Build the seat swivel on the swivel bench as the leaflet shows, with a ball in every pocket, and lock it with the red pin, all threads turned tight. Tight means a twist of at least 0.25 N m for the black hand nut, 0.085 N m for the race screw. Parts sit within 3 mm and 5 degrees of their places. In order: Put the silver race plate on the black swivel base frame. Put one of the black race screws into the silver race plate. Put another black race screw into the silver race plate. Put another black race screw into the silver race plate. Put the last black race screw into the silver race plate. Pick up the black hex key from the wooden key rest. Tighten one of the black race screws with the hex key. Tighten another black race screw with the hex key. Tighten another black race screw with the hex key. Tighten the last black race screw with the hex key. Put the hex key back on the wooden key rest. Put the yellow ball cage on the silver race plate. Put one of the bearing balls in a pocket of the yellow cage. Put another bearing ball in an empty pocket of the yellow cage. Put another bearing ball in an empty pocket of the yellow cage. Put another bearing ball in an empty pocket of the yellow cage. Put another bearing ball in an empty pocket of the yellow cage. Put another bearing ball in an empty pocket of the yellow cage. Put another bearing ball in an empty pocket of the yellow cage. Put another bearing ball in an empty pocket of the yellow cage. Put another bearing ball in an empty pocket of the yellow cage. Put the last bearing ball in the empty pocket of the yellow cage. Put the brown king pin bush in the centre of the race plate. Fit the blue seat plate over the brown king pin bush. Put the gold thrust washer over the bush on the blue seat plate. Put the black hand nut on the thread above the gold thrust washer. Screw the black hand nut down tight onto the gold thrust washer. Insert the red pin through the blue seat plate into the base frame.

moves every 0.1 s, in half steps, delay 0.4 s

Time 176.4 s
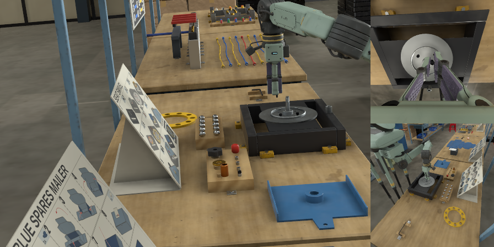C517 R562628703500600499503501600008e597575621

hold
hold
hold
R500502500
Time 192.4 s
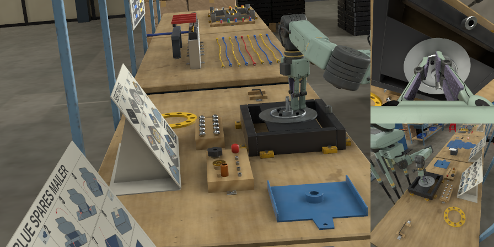C517 R578635704500600500540500408016e596590617

R491462564500506500500
R487482596500510500500
R485504616500512500500
R486516624500512500500
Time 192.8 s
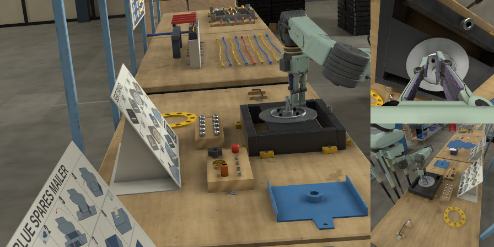C517 R578630707500600500540500408017e593587620

R486518624501512501500
R486516624501512501500
R484516623501514501500
R486516621501514501500
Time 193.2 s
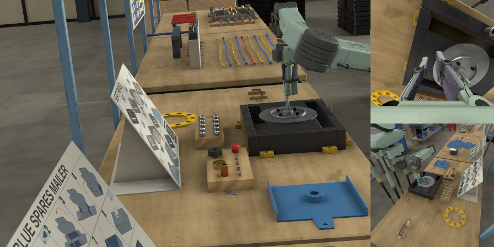C517 R575629730501600499532499405017e576580641

R486518624501512501500
R486518624501512501500
R484518623503514500500
R484518623504514501500
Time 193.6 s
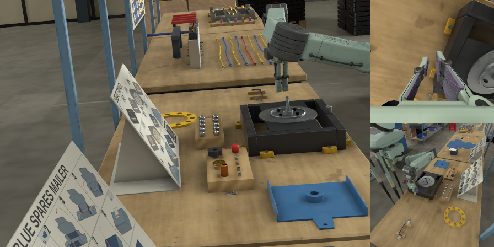C517 R572632757501600499523499403017e565579668

R484518623503512503500
R484516623501512501500
R484518623501512501500
R483520624501514501500
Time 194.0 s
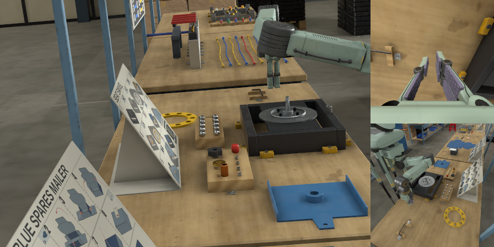C517 R569636784501600499513499401017e562581695

R483518621503514503500
R485516616503512503500
R486518600503510503500
R491522567
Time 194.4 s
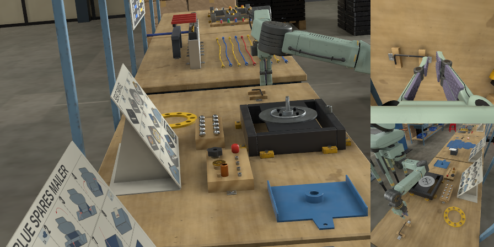C517 R566639811501600499503499400017e567585722

R493528534503504503500
R493520510
R496508502501500501500
hold
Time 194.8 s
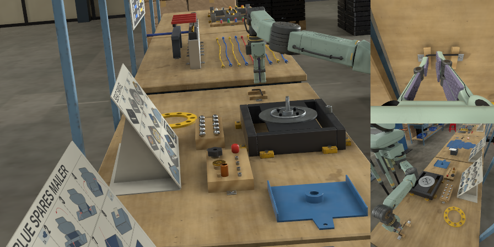C517 R564643832501600499496499400017e579590744

hold
hold
R503510500
R507522501
R506528500
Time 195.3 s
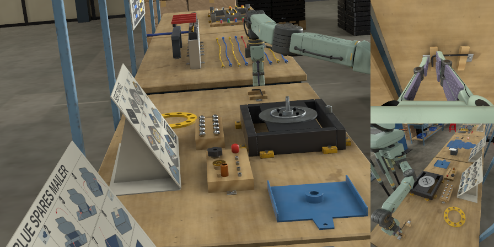C517 R563646833500600500495500400017e579591745

R503526500
R500516500
hold
hold
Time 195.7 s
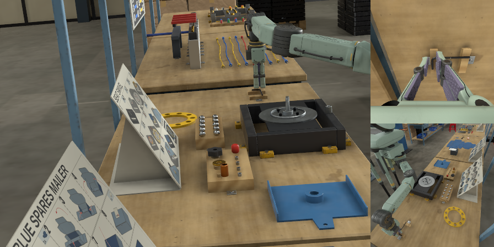C517 R564650833500600500495500400017e579593744

R500506500500500500493
R500508500500500500483
hold
hold
hold
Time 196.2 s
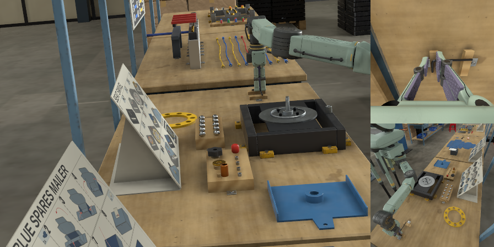C517 R564651833500600500495500400016e579594744

hold
hold
hold
hold
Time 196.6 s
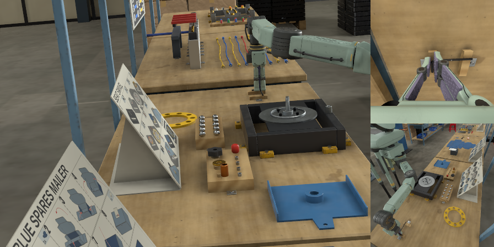C517 R564651833500600500496500400006e578594744

hold
R500494500
R500482500506500500500
R499474501517500499500
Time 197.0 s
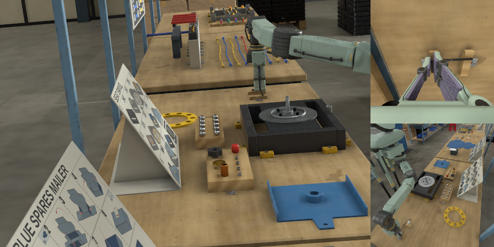C517 R564651833500600500495500400006e579594744

R500472503525500499500
R500474500528500498500
R501476501530500497500
R500478500532502497500
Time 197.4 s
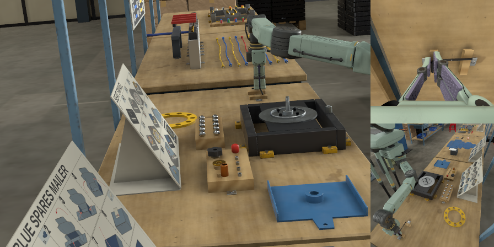C517 R564648834500600506495506400006e576592740

R499480501532502497500
R499484501531500498500
R501492501528500498500
R500504500521500497500
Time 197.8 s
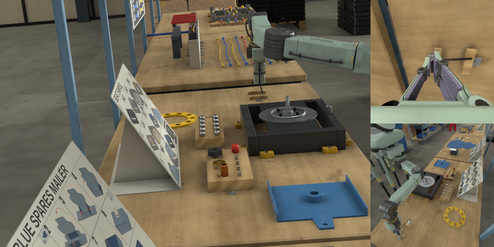C517 R564642834501595531495531405005e568592727

R499510499515500498500
R500508494506500500500
R499498489494500500500
R502486486487500499500
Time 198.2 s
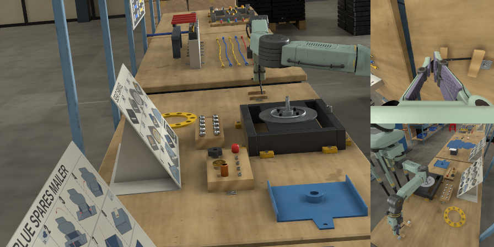C517 R564641834502588548496548412005e563596715

R502480486483500501500
R499480483480500501500
R498480482480500501500
R499482480480500501500
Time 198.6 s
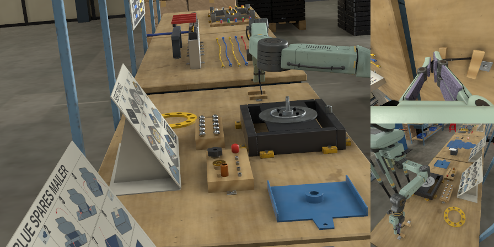C517 R564641832502589546496546411005e563596714

R502482480480500501500
R500484479480500501500
R500486476480500501500
R500488473477500501500
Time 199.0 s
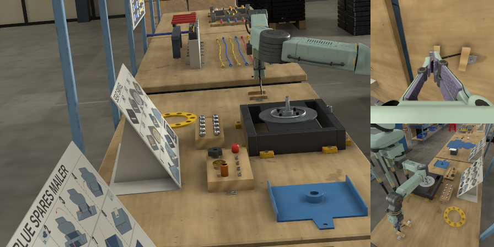C517 R564636828502594533495533406004e565590718

R500490473477500501500
R499492475480500501500
R499496475480500501500
R500498473480500501500
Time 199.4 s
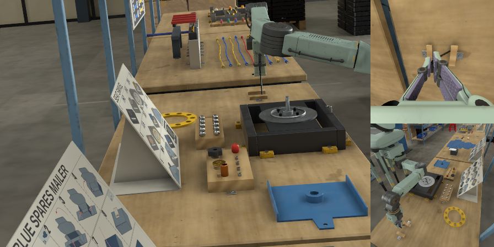C517 R564633823501598519495519402004e567585722

R501496474483500501500
R499484489489500501500
R499470501
R500460506
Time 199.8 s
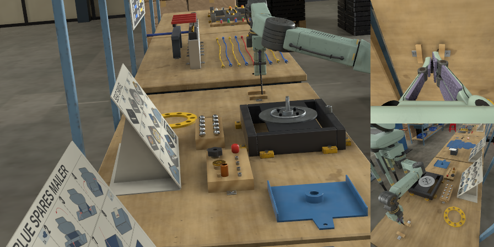C517 R564632817500600504495504400004e570582725

R500460503
R500474500
hold
hold
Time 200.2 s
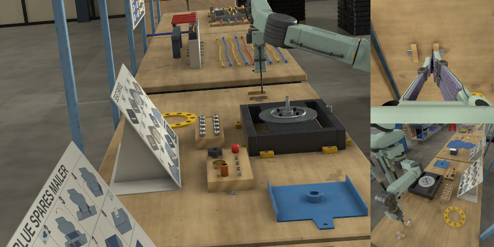C517 R564626816500600499495499400004e572579728

hold
hold
R501498487501486501500
R501496469501466501500
R501492442501438499500
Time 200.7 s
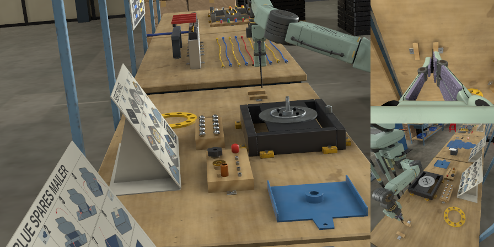C517 R564623816500600499495499400004e572578728

R500488419501412499500
R500486404500396497500
R503486395499388499500e486472399
R501484394499384499500e490480397
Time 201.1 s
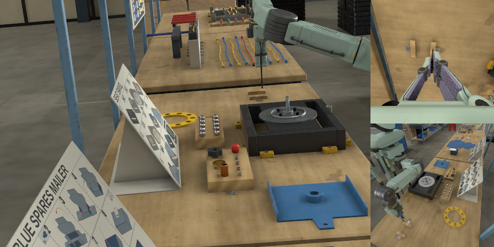C517 R564622807499600501530501404004e570576720

R501486394499384499500e493492397
R503486395500386497500e500494401
R502486392499382499500e506496398
R501484394499384499500e513494399
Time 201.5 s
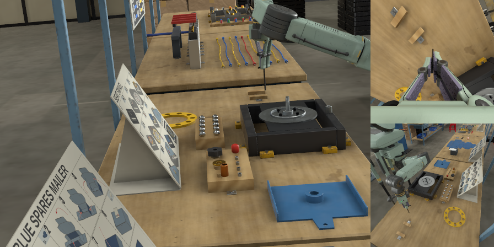C517 R564619785499600501591501458004e566570697

R503484395497386497500e517498403
R502484392499384499500e526498399
R501486394499384499500e537490399
R501486394499384499500e541496403
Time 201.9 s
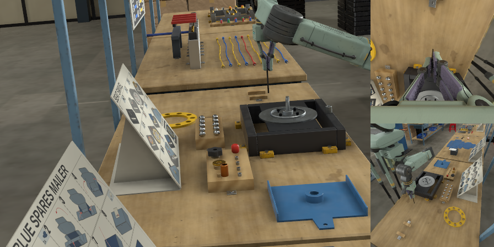C517 R565616765499600501595501532004e567569675

R501484394499386499500e554488403
R501484394499386499500e559492407
R503484395499386499500e563496411
R501486394499384499500e579486415
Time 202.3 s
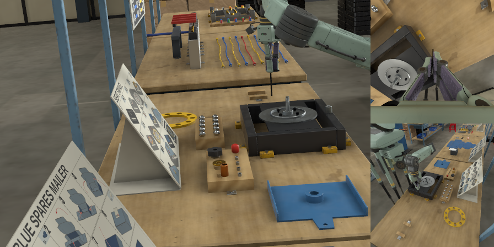C517 R565613739499600500526500597004e575568653

R500488401500392497500e571498427
R501494421499412499500e555508442
R500504446499440499500
R500514470499466499500
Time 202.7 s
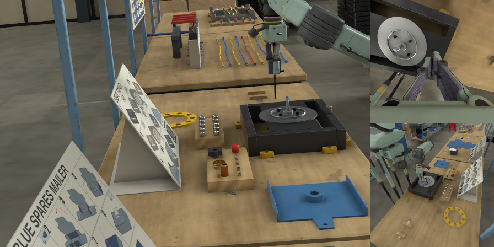C517 R566610719499600500454500589004e589566633

R499520489500488500500
R500516497
hold
R500500500
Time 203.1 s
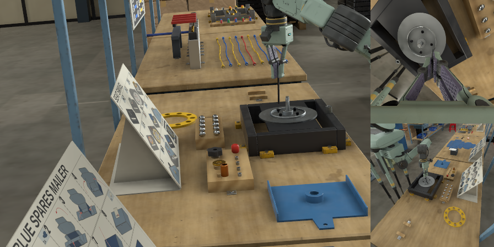C517 R566611706500600500417500556004e599566624

hold
hold
hold
hold
R495500493
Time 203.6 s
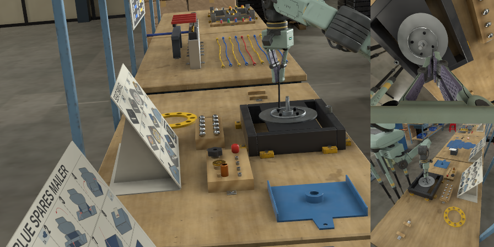C517 R566613706500600500417500556004e599567623

R492502485
hold
R498502496
R499506501
R499508501
hold
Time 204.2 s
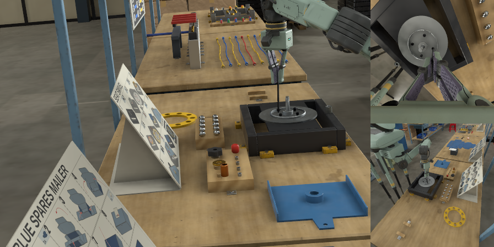C517 R565613704500600500417500556004e600568622

R500502500
hold
hold
R499502499500546500500
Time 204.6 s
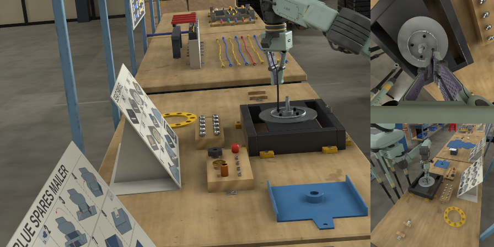C517 R565614704500600500417500556004e600568622

R500502497500594500500e467556498
R498502496500612500500e476544497
R497502497500612500500e491518498
R497502497500610500500e499506499
R497502497500614500500e504496498
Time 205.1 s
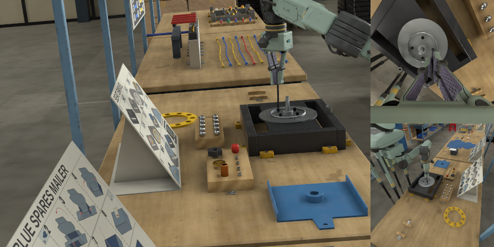C517 R565614704500600500440500580004e597574622

R497502497500616500500e503496500
R496502499501614501500e499506499
R496502499500614500500e500500500
R496502502500612500500e501494501
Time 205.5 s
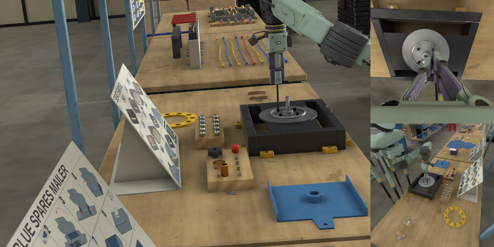C517 R564614703500600500520500598004e596576622

R496502502500612500500e497500503
R497502503500614500500e496502502
R497502503500614500500e501494501
R497502503500614500500e495504503
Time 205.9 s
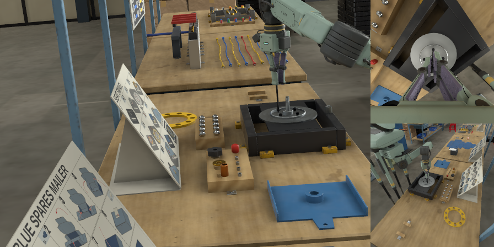C517 R563614703500600500587500550004e596576622

R499502504500612500500e495504503
R499502504500614500500e497498503
R500502503500612500500e497500503
R502502504500614500500e497500503
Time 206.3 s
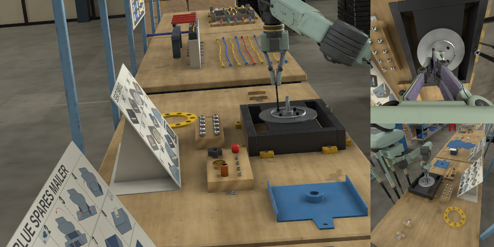C517 R563614704500600500590500457004e595576622

R503502503500612500500e497504500
R503502503500612500500e493506505
R503502503500614500500e499498501
R503500500500612500500e503492503
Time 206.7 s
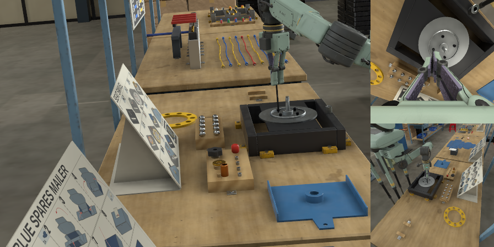C517 R563614704500600500537500407004e594576622

R503500500499612501500e497506500
R503500500499604501500
R501496501500560500500
R500490500500506500500
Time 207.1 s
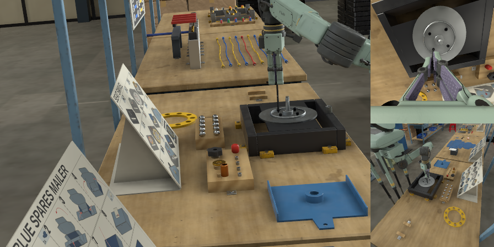C517 R564614705500600501446501416004e594576623

R499490501500446500500e520460499
R497496500500404500500
R496500499500388500500e528456498
R497500497501384501500
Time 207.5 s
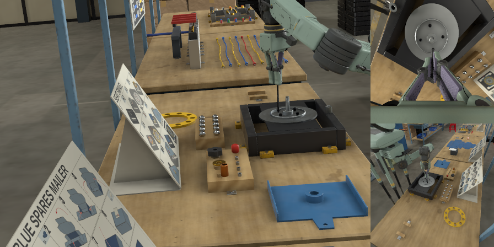C517 R564613705500600500425500434004e592579623

R497500497501384501500e523470499
R497498497500384500500e506492500
R497500497500384500500e503498500
R498500496500386500500e504498498
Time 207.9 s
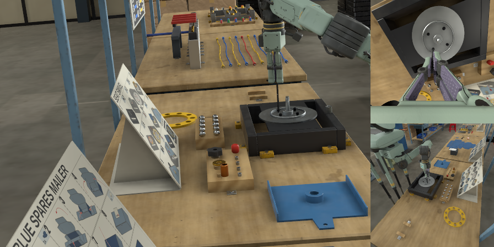C517 R563613705500600500488500401004e598569623

R500500494500384500500e503502497
R501500496500384500500e505498497
R501500496500386500500e504498498
R503500497500384500500e500504497
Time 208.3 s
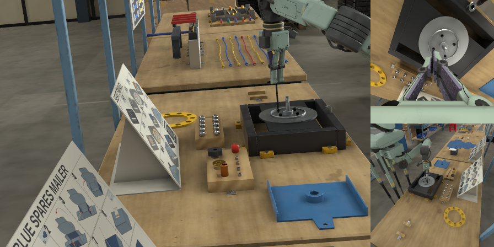C517 R563613704500600500569500427004e600567623

R503500497500382500500e500504497
R503500497500386500500e504496498
R504500498500382500500e504496498
R504500501500384500500e501502499
